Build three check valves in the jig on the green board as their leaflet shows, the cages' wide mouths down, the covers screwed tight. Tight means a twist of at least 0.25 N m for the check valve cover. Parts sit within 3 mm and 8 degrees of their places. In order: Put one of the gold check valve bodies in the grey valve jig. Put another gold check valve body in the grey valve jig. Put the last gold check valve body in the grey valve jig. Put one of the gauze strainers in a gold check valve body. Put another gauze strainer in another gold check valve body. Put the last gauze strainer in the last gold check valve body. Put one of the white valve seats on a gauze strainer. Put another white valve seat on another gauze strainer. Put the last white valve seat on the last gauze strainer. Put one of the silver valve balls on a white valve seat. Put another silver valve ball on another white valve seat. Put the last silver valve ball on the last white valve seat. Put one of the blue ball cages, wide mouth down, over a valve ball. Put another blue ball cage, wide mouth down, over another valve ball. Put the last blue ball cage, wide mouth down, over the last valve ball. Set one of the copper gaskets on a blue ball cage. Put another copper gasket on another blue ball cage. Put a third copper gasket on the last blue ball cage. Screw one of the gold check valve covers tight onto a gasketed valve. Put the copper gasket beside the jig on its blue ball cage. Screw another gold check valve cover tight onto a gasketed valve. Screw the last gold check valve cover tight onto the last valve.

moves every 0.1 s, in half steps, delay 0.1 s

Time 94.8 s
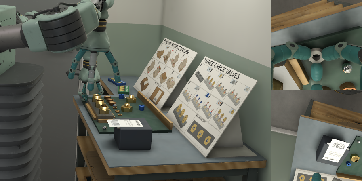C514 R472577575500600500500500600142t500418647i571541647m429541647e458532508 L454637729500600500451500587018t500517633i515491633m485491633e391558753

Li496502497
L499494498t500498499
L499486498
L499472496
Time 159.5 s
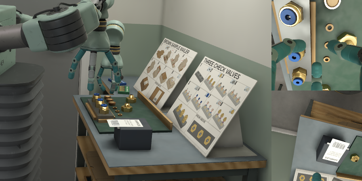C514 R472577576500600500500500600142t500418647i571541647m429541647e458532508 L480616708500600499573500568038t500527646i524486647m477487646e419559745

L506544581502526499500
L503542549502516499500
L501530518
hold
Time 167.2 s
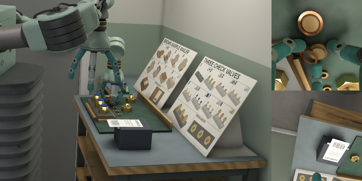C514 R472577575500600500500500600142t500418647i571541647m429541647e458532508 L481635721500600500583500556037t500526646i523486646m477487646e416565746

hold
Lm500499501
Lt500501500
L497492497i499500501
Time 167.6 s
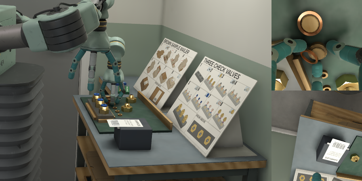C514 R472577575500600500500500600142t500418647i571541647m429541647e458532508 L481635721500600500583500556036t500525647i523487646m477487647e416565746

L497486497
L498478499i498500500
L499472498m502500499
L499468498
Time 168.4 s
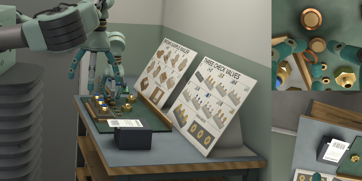C514 R472577575500600500500500600142t500418647i571541647m429541647e458532508 L481629721500600500583500556036t500526646i522487647m477487647e415563747

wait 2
L499490498t500498500i497502499m503501499
L498482499t500496499i494504498m506503498
L497468497
L493456496t500497499i494503498m506503498
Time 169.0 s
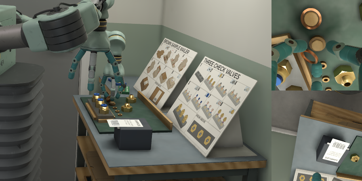C514 R472577576500600500500500600142t500418647i571541647m429541647e458532508 L481628721500600500583500556032t500523646i522489646m478488646e415562747

L482446487t500502501i499498500m501499500
L467444478t500502501
L449454467m502499501
L439468461i498498500m503499500
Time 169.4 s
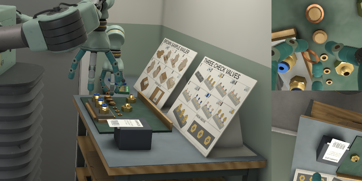C514 R472577575500600500500500600142t500418647i571541647m429541647e458532508 L478620719500600500583500556034t500524646i522488647m477488647e413559748

L437484462500500500500
L445496468i497499500
L460504476m503501499
L475508484i497501499m504501499
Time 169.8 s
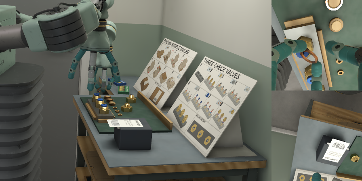C514 R472577575500600500500500600142t500418647i571541647m429541647e458532508 L470618714500600500583500556034t500524646i522486647m478487647e408559750

L487506489i496501499
Li496502499
hold
Lm504501498
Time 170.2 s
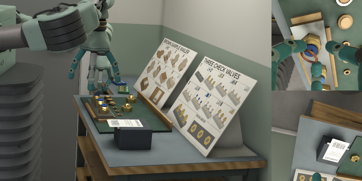C514 R472577576500600500500500600142t500418647i571541647m429541647e458532508 L467619713500600500583500556034t500524646i522487647m478487647e407559750

Li495501498
Li495501498m505501498
hold
L499500498i495501498m505501499
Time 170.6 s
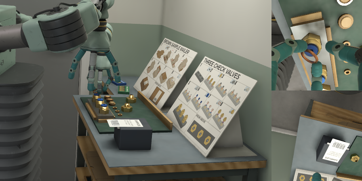C514 R472577576500600500500500600142t500418647i571541647m429541647e458532508 L467619713500600500583500556033t500524646i522488647m478488647e407559750

L499502498
L499506496
L497506497m506501498
L497506497i495501499
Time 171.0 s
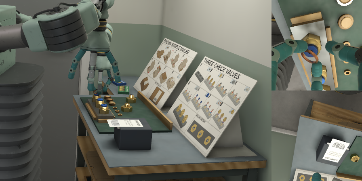C514 R472577575500600500500500600142t500418647i571541647m429541647e458532508 L468620713500600500583500556033t500524646i522488646m478488647e408559750

L498506499
Li494501499
L500504500m506501498
hold
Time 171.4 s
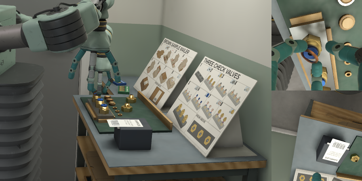C514 R472577575500600500500500600142t500418647i571541647m429541647e458532508 L467621713500600500583500556033t500524646i522488647m478488647e408560750

L500502500i494501498
L499502498m507501498
L499502498
L499500498i493501497
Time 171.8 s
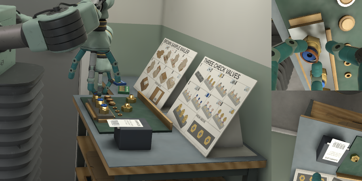C514 R472577575500600500500500600142t500418647i571541647m429541647e458532508 L468622713500600500583500556033t500524646i522488647m478488647e408560750

hold
hold
Li493501498
hold
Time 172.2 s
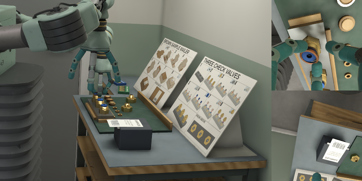C514 R472577575500600500500500600142t500418647i571541647m429541647e458532508 L468622713500600500583500556033t500524646i522488646m478488647e408560750

hold
L498498499m508501498
Li492501498
L498500501
L498502501
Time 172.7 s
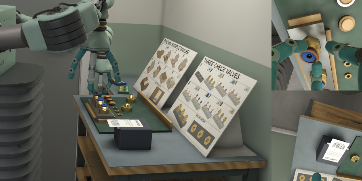C514 R472577575500600500500500600142t500418647i571541647m429541647e458532508 L468623713500600500583500556033t500524646i522488647m479488647e408560750

Lm508501498
L498502499
Li492501498
hold
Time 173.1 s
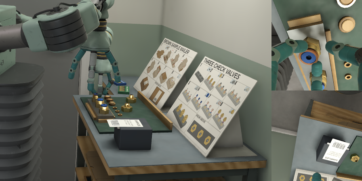C514 R472577575500600500500500600142t500418647i571541647m429541647e458532508 L468623713500600500583500556032t500524646i521488647m479488647e408560750

hold
hold
hold
hold
L499498498
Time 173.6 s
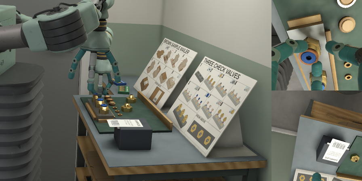C514 R472577575500600500500500600142t500418647i571541647m429541647e458532508 L468623713500600500583500556032t500524646i521488647m479488647e408560750

Li492500497
L500500500m509501497
hold
hold
